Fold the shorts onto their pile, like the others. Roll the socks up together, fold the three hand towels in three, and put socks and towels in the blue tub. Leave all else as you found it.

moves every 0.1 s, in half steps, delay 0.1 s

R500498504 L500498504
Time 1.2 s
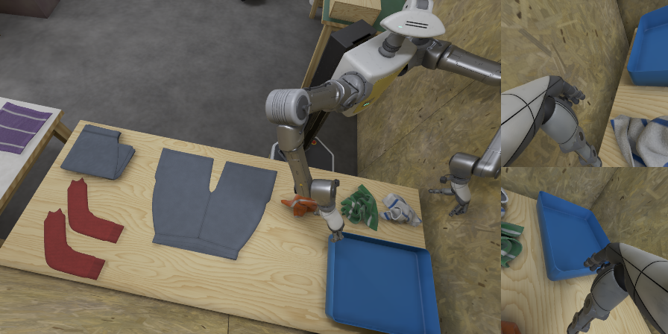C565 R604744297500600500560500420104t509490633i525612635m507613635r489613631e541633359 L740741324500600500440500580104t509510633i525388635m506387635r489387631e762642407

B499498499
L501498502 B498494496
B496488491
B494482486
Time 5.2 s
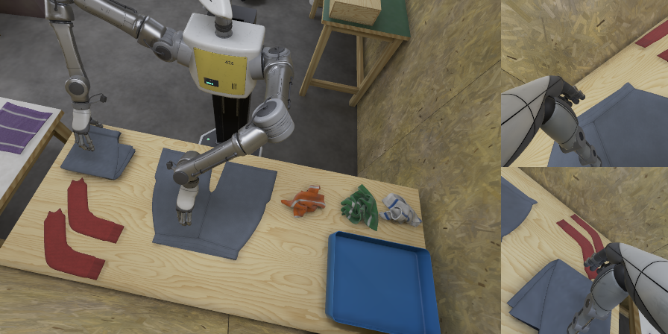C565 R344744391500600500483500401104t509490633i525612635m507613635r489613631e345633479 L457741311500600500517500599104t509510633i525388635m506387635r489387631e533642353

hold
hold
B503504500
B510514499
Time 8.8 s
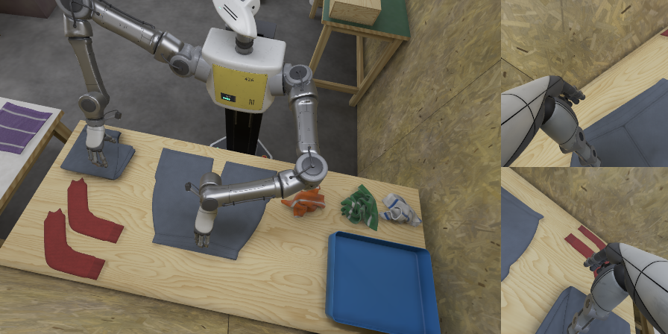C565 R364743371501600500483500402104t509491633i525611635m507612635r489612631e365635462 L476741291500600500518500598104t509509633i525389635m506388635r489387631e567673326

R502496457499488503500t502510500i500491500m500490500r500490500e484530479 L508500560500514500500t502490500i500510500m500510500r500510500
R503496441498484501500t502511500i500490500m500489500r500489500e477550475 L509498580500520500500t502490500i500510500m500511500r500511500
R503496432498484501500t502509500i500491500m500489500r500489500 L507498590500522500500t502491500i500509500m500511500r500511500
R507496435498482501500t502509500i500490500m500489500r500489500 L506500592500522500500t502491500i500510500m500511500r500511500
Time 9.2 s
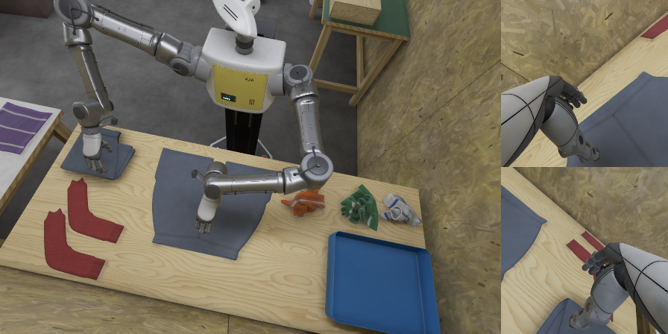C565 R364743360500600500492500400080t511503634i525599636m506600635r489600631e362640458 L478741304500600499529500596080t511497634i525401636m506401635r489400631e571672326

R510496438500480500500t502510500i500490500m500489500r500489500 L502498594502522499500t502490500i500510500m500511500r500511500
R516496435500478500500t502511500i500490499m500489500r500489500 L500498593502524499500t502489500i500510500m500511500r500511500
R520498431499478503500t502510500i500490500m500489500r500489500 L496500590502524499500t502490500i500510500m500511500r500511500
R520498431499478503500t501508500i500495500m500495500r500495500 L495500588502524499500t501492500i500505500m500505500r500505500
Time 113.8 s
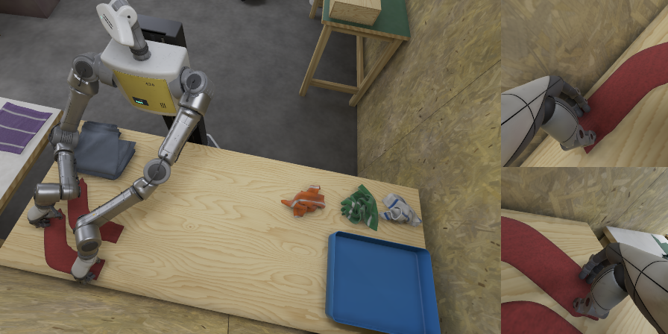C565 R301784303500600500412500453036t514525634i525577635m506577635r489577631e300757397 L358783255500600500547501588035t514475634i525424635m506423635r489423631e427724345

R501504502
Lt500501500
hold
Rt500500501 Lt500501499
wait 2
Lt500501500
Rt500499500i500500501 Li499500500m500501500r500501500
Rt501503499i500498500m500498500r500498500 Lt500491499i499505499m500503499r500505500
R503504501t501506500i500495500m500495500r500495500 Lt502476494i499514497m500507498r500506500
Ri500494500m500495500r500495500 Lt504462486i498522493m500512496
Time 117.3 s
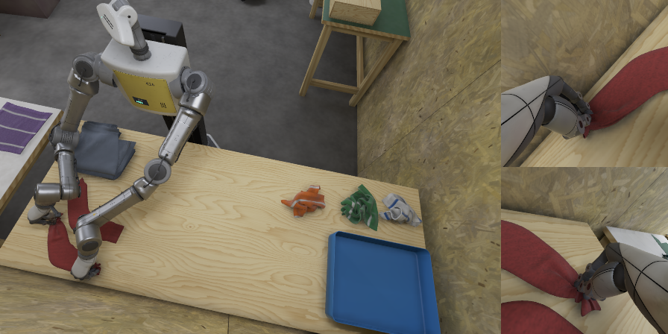C565 R302783303500600499412500453000t519552633i527556636m505543629r489550631e300757397 L358783255499600499547501588000t520446629i526437636m508442634r489446631e428725345

Rt505538475 L503504505t503472482
Rt505538475 Lt503472482
Rt505538475 Lt503471482m500512494
Rt505538475 Lt503471482
Rt505538475 Lt503471482
R501506502t505538475 Lt503471482r500501500
Rt505538475 L503502505t503471481i494530485m500513493
R501504502t505538475 Lt503471481
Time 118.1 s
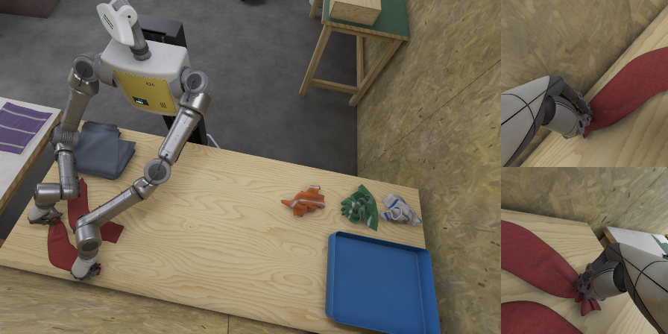C565 R302783303500600499412500453000t519552633i527556636m505543629r489550631e300757398 L358783255500600499547501588000t520446629i526437637m506443635r489447631e427725345

Rt505538475 Lt503471481
Rt505538475 Lt503471482
Rt505538475 Lt503471482i493530486
Rt505538475 Lt503471482
Rt505538475 Lt503470482
Rt505538475 Lt504470481r500501500
R501502502t505538475 L504500505t504470481
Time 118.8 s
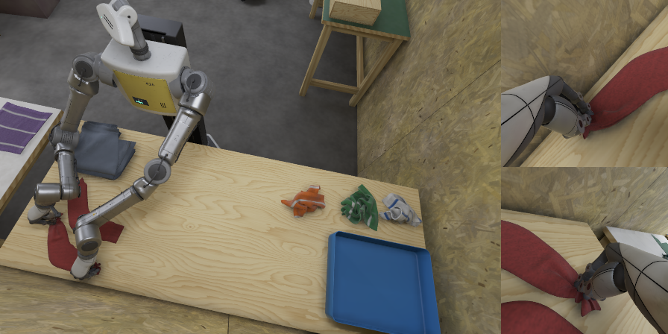C565 R301783303500600499412500453000t519552633i527556636m505543629r489550631e300757398 L357783255500600499547501588000t519446630i526438637m507443635r489448631e427725345

R502492504t505538475 L504490505t504470480i493530485
R502478508t505538475 L504478509502500499500t504470481
R506464517t505538476 L507462519t504470481
R511456528t505538476 L512456530t504470481
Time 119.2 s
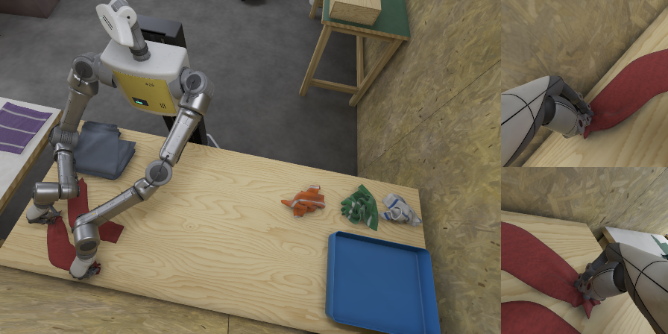C565 R301781304500600500412500453000t519553633i527556636m505543629r489550631e299757397 L357781256500600500547500588000t519446630i526438637m507443635r489449631e429725344

R515464542t505538476 L514466544502500499500t504470480
R515478550502500499500t505538476 L515480550t504470480
R517492554t505538475 L514492553t504470481
R517496554t499493502i498498499m501512506r500505500e495514527 L517496554t504470481
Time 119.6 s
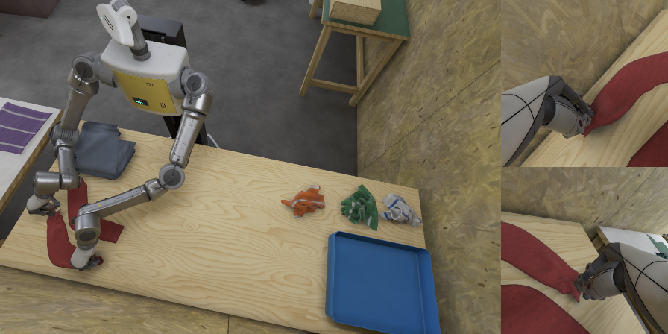C565 R304775313500600500412500453000t519553633i527557636m505543629r489550631e298758401 L360775264500600500547499588000t519446630i527438637m507443635r489449631e440730342

R518496553e475498527 L517496554t504470481
R518496553r500504500e425450524 L517496554t504470481m498514493
R517498556t500505498i497493497m501503502e413430521 L515498555500500500500t504470481
R515498559t500507497i497491497m501501501e425430520 L516500552t504470481
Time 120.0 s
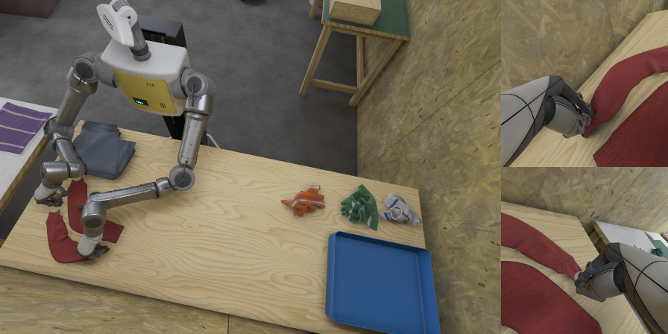C565 R308774324500600500412500453000t518549634i526558637m506551633r489555631e291756407 L363774276500600500547500588000t519446630i527438637m503445635r489449631e449738344

R517502556502502499500t501504497i498493497m500502501e441440516 L516502552t504470481
R518506553502504499500t500500499i499495498m500503501e453446513 L516506552502502499500t503470481m504510494
R518514551502504499500t499497500i499497499m500504502e467464515 L515516550502504499500t503471481
R516520548502504499500t500499500i499496499e479480516 L512522545502504499500t503470481
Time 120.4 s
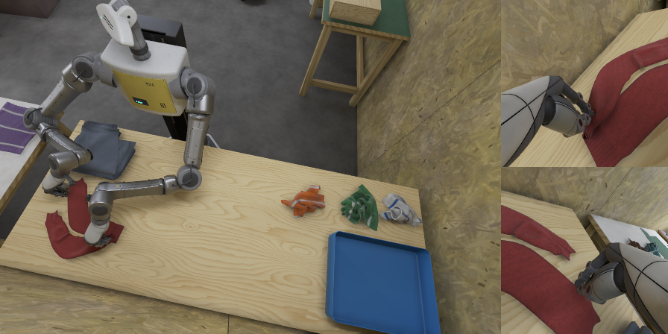C565 R311776335500600500411500454000t518549633i526558636m506550633r489555631e277744412 L366775286500600500547500588000t520445630i527438637m506445635r489450631e455744347

R511522537i499496499e489494514 L510522535502504499500t503470481i492531485m498513493
R507518525502502499500m500504502e496502511 L508518521t503470481
R506510513i499497499 L505510511t503470481
Lt504470481
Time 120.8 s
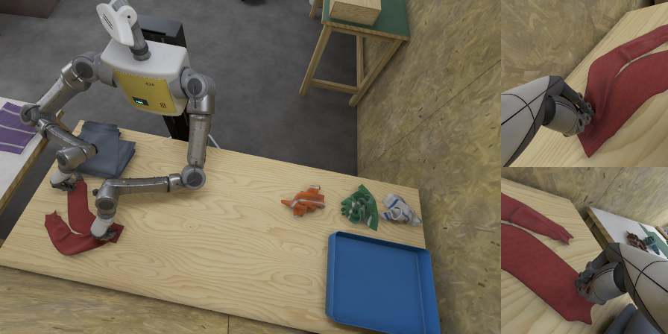C565 R313780342500600500410500456000t518549633i526558636m506550633r489555631e274742415 L367780293501600500549499587000t520445630i528438637m506443636r489449631e459749349

Lt504470481
Rm500504502 Lt504470481m499515492
Rt500499499 Lt504470481i491531485
Lt504470480
Lt504470480
Ri500498499m499505502 Lt504469480
Lt504469480m499516491
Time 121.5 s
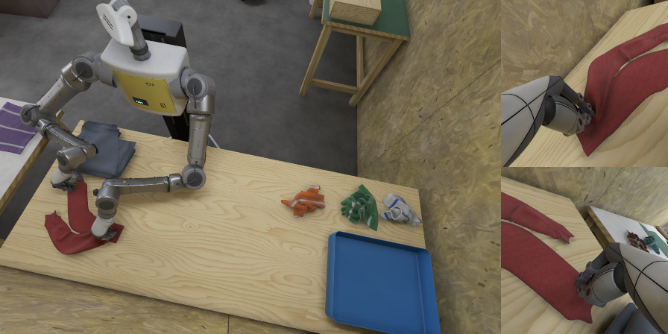C565 R313780342500600501410500456000t518547632i526557636m505552634r489555631e274742415 L367780293501600501549499587000t520445630i528438637m506443636r489449631e459749350

R502496499t500499500r500501500 Lt504469480
R500482491t499492501i500506501m500508502r500508501 Lt504469480
R497466479500496500500t496477502i501520502m501517501r500516501e487464477 Lt504469480i491532485
R493452461498492501500t495470501i500525501m501528501r500528500e476424458 Lt504469480
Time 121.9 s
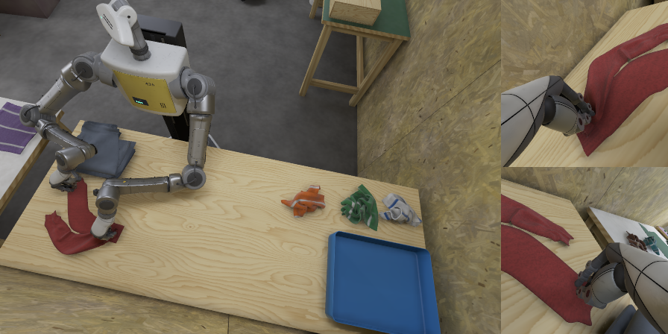C565 R313778341500600501410501455000t517543633i526560636m505559636r489559632e274741415 L367780293501600501549499587000t520445630i528438637m508442637r489449631e459749350

R488444446498490501500t496475500i499524499m501520499r500520499e470398450 Lt504469480
R485444434500492500500t498487499m501515499e481410451 Lt504468479i491532484
R482452429499494498500t499496500i499506499r500506499e499442456 Lt504468479
R483462422499494498500r500504500e510470460 Lt504468479
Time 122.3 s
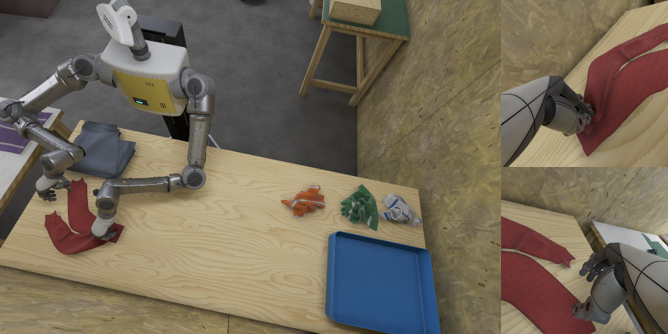C565 R310768328500600501413500450054t513515633i526586636m506584635r489582631e270724405 L367780293501600501549499587000t520445631i528438638m508442637r489449631e459749350

R483470422e514480460 Lt504468479
R485478436498496501500 Lt504468479
R489488454t500501500 Lt504468479
R495494476i499499499 Lt504468479
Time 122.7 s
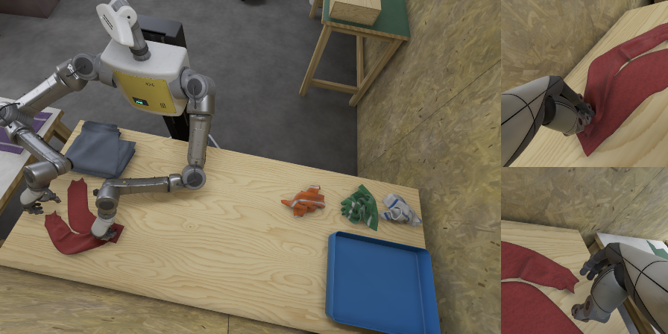C565 R306762313500600501415501447055t513515634i525587636m506586635r489586631e272718397 L367780293501600501549499587000t520445631i528438638m508442637r489449631e459749350

Lt504468479
Lt504468479
Lt504468479
Lt504468479
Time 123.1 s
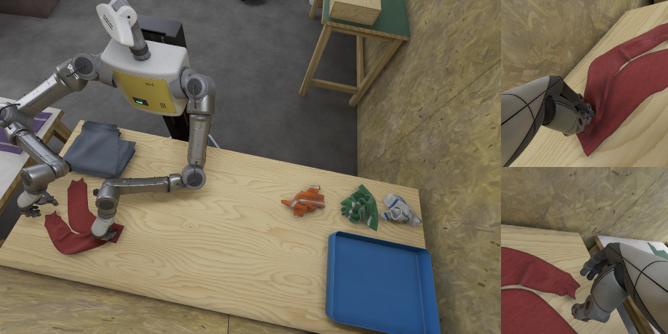C565 R305762311500600500415500447054t513516634i525586635m506586635r489586631e273718396 L367780293501600501549499587000t520445631i528438638m508442637r489449631e459749350

Lt504468479
Lt504468479
R504498503 Lt504468479
Lt504468479
Lt504468479
R503498501 Lt504468479
Lt504468479
R500504496 Lt504468479
R496514486500496500500 Lt504468479
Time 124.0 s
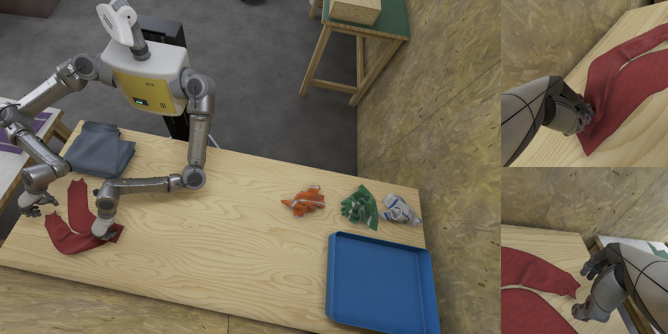C565 R305762311500600500415500447054t513516634i525586635m506586635r489586631e273718396 L367780293501600501549499587000t520445631i528438638m508442637r489449631e459749350

R492526473500492500500 Lt504468479
R487540462500490500500 Lt504468479
R485552463498488501500 Lt504468479
R488560470498488501500 Lt504468479
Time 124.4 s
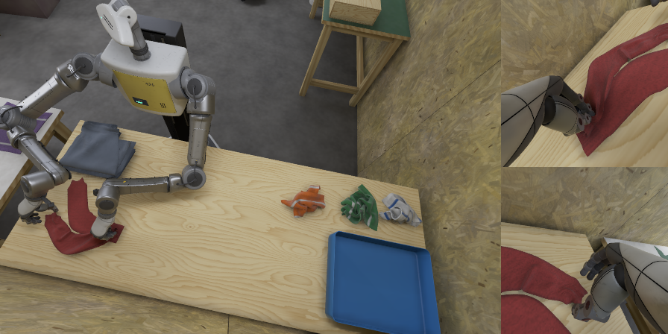C565 R303770304500600501418501442054t513516634i525586635m506586635r489586631e275720394 L367780293501600501549499587000t520445631i528438638m508442637r489449631e459749350

R492556479498492501500e512520497 Lt504468479
R498546490 Lt504468479
R501528497 Lt504468479
R503512501 Lt504468479
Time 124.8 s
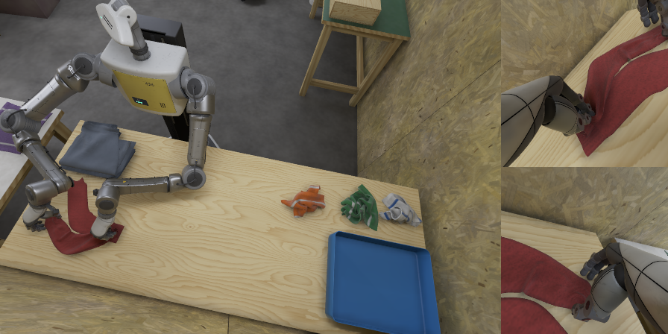C565 R301781300500600501421501439054t513516634i525586635m506586635r489586631e277724394 L367780293501600501549499587000t520445631i528438638m508442637r489449631e459749350

R501500502 Lt504468479
Lt504468479
Lt504468479
Lt504468479
Lt504468479
R501496502 Lt504468479
Lt504468479
Lt504468479
Lt504468479
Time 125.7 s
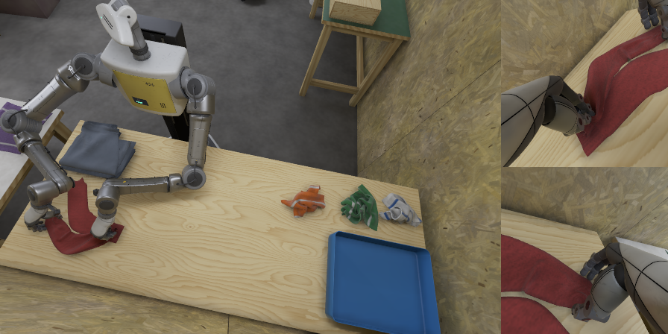C565 R301782300500600500421500439054t513516634i525586635m506586635r489586631e277725394 L367780293501600501549499587000t520445631i528438638m508442637r489449631e459749350

Lt504468479
Lt504468479
R503500501 Lt504468479
R503502501 Lt504468479
R501504502 Lt504468479
R501504502 Lt504468479
Lt504468479
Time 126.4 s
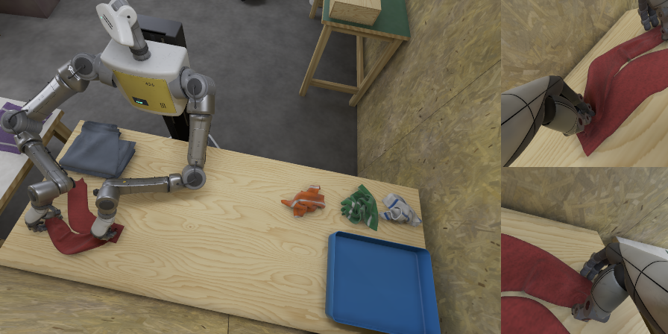C565 R301783300500600500421500439054t513516634i525586635m506586635r489586631e277726394 L367780293501600501549499587000t520445631i528438638m508442637r489449631e459749350

R503500501 Lt504468479
R503500501 Lt504468479
R503502501 Lt504468479
Lt504468479
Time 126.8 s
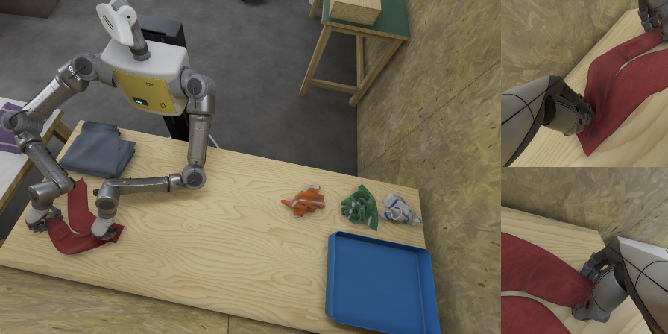C565 R301784300500600500421500439054t513516634i525586635m506586635r489586631e277726394 L367780293501600501549499587000t520445631i528438638m508442637r489449631e459749350

R502500504 Lt504468479
R502502504 Lt504468479
Lt504468479
R503502501m500499501 Lt504468479
R503504501 Lt504468479
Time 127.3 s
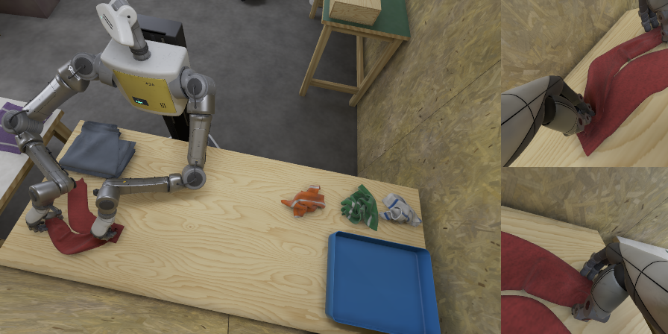C565 R301784300500600500421500439054t513516634i525586635m506586635r489586631e277726394 L367780293501600501549499587000t520445631i528438638m508442637r489449631e459749350

Lt504468479
Lt504468479
Rm500500501 Lt504468479
Lt504468479
Lt504468479
Rt500503500i500497500m500497500r500497500 Lt504468479
Rt501505500i500496500m500496500r500495500 Lt504468479
Ri500496500r500495500 Lt504468479
Ri500496500m500496500r500495500 Lt504468479
Rt501504500i500496500m500496500r500495500 Lt504468479
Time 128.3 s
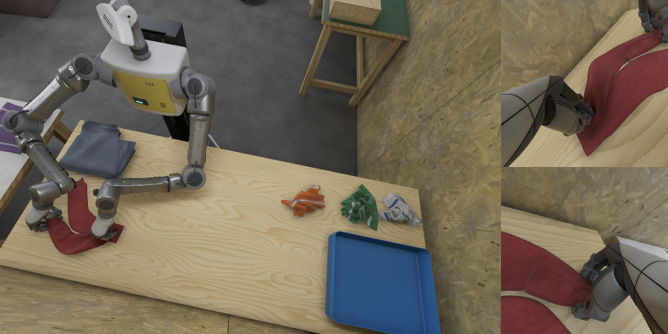C565 R301784300500600500421499439048t513518634i525582635m506583635r489582631e277726394 L367780293501600501549499587000t520445631i528438638m508442637r489449631e459749350

Ri500496500m500496501r500495500 Lt504468479
Rt501504500i500496500m500497501r500495500 Lt504468479
Rt501505500i500496500m500496501r500495500 Lt504468479
Rt501504500i500496500r500495500 Lt504468479
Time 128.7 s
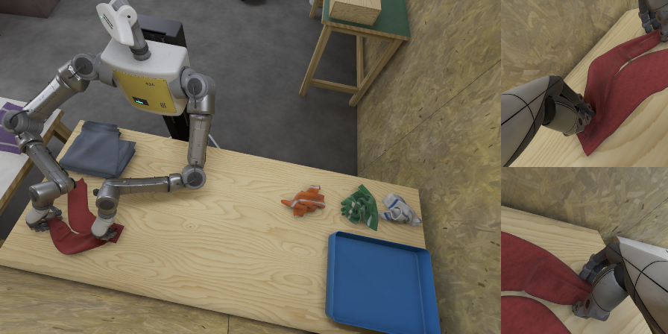C565 R301784300500600500421500439042t514520634i524578635m506578635r489576631e277726394 L367780293501600501549499587000t520445631i528438638m508442637r489449631e459749350

Rt501504500i500496500m500496500r500495500 Lt504468479
R504506503t501504500i500496500m500496500r500495500 Lt504468479
Rt501505500i500496500m500496500r500495500 Lt504468479
Ri500496500m500496501r500495500 Lt504468479
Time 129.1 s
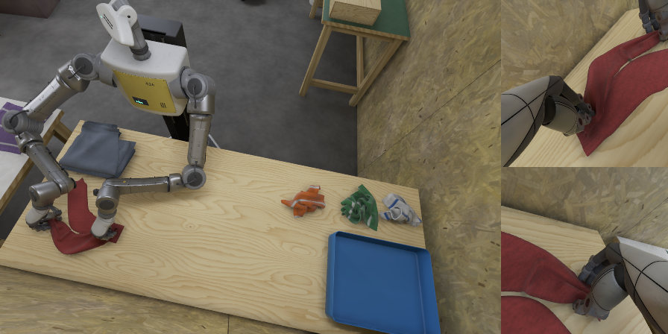C565 R301784300500600500421500439033t514523634i524572635m506573635r489569631e277726394 L367780293501600501549499587000t520445630i528438638m508442637r489449631e459749350

R501504502t501505500i500496500m500497501r500495500 Lt504469479
Rt501506500i500496500m500496501r500495500 Lt504469479
Rt501506500i500496500m500496500r500495500 Lt504468479
Rt501506500i500496500m500496500r500495500 Lt504468479
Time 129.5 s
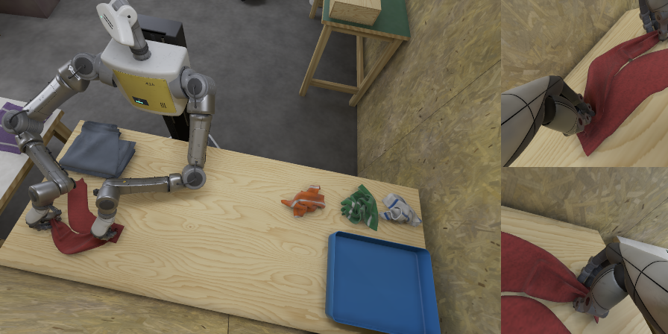C565 R301784300500600500421500439027t514526634i525568635m506569635r489563631e277726394 L367780293501600501549499587000t520445630i528438638m508442637r489449631e459749350

Rt501507500i500496500m500496500r500495500 Lt504469479
Rt501507499i500496500m500496500r500495500 Lt504469479
Rt501508499i500496500m500496500r500494500 Lt504469479
Rt501509499i500495500m500496500r500494500 Lt504468479
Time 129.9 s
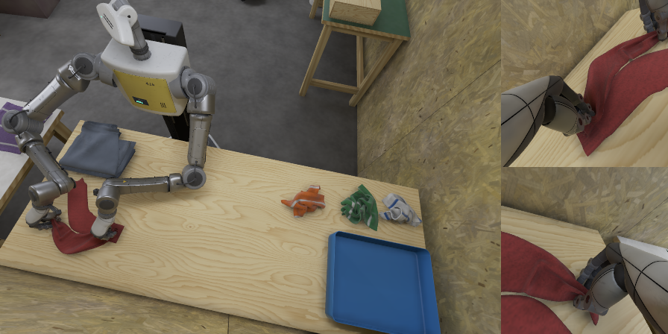C565 R301784300500600500421500439019t515529635i525563635m506564635r489557632e277726394 L368780293501600501549499587000t520445630i528438638m508442637r489449631e459749350

Ri500495500m500496501 Lt504468479
Rt501507500i500495500m500496501 Lt504469479
Rt501507500i500495500m500496500 Lt504469479
Rt501507500i500495500m500495500 Lt504469479
